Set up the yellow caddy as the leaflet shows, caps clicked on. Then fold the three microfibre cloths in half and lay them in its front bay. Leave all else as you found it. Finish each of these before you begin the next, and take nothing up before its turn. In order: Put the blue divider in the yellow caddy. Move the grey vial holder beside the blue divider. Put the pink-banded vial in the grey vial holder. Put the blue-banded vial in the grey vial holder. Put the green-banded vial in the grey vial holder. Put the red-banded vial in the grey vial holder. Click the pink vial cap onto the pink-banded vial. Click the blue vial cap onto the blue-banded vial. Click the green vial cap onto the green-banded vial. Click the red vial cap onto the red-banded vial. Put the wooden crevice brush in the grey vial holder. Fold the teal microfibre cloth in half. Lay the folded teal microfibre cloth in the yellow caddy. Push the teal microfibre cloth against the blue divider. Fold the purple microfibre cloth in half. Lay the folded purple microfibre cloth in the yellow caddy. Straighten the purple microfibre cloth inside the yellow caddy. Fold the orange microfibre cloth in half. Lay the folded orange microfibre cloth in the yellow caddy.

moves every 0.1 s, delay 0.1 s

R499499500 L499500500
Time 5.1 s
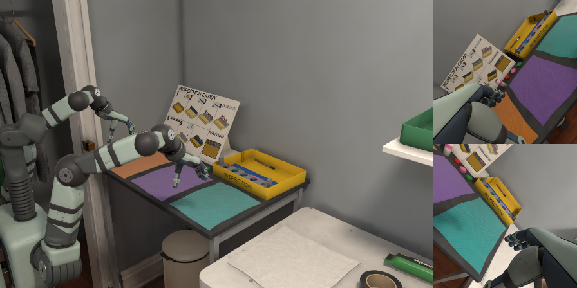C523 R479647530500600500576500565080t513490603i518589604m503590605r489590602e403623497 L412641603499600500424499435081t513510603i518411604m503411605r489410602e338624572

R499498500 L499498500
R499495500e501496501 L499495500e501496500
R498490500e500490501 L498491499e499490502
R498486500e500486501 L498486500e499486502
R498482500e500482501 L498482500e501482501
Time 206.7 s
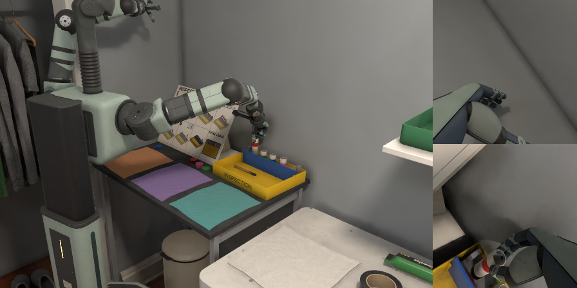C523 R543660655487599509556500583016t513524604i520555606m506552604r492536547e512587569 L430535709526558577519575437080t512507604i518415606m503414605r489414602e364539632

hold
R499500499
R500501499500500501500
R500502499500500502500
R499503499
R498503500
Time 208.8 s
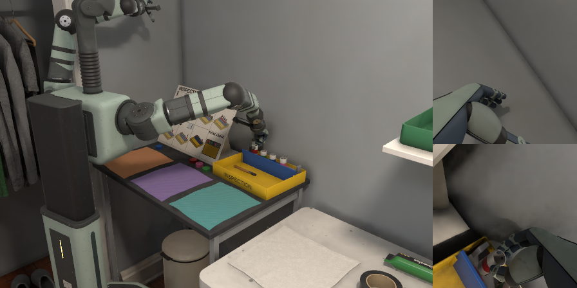C523 R543669655485598509556501583016t513524604i520555606m505553605r492536547e513590570 L430535709526558577519575437080t512507604i518415606m503414605r489414602e364539632

R499503500
R499503499
R498503499
R498503499
R499503500
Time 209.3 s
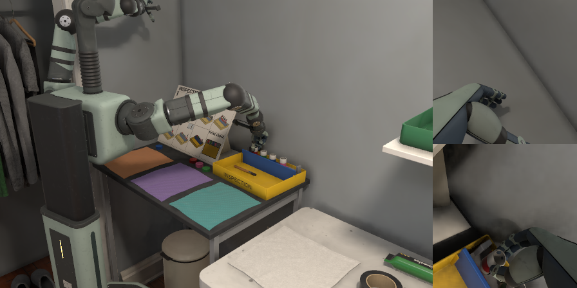C523 R543671655485598509556501583016t513524604i520555606m505553605r492536547e513591571 L430535709526558577519575437080t512507604i518415606m503414605r489414602e364539632

R499504499
R498499499
R499498499
hold
hold
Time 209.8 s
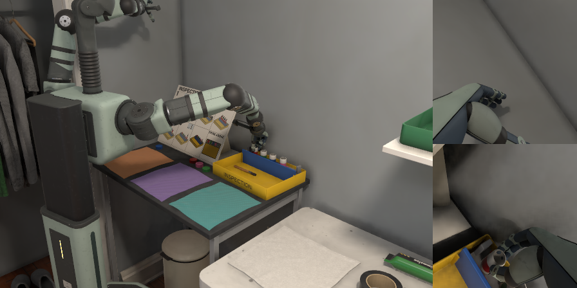C523 R543671655485598509556501583016t513524604i520555606m505552605r492536547e513592571 L430535709526558577519575437080t512507604i518415606m503414605r489414602e364539632

Rt500510497i499490497
hold
Rt500505499i499495499m500499500
Rt501500500i499500500m500499500
Rt502499500i500501500m500501500
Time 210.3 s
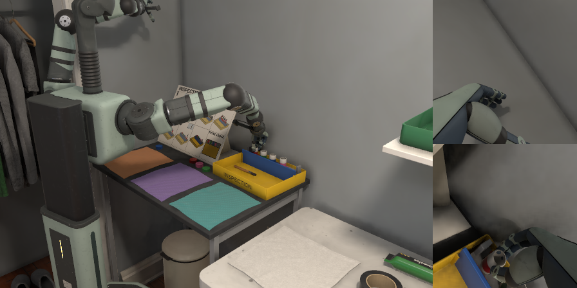C523 R543671655485598509556501583017t511524604i520555606m505553605r492536547e513592571 L430535709526558577519575437080t512507604i518415606m503414605r489414602e364539632

Ri500501500
Rt501500500i500501500m500502500
Rt500499500i500502500m500502500
Rt500495500i500506500m500505500
Rt500493500i500507499m500508500r500499504
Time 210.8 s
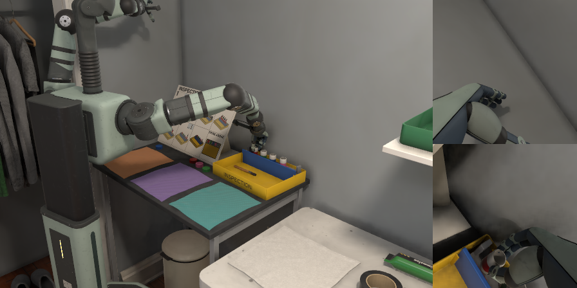C523 R543671655485598509556501583021t513522604i520557606m505555605r492536547e513592571 L430535709526558577519575437080t512507604i518415606m503414605r489414602e364539632

Rt500495500i500505499r500498505
Rr500498506
Rr500499505
hold
Ri500499500
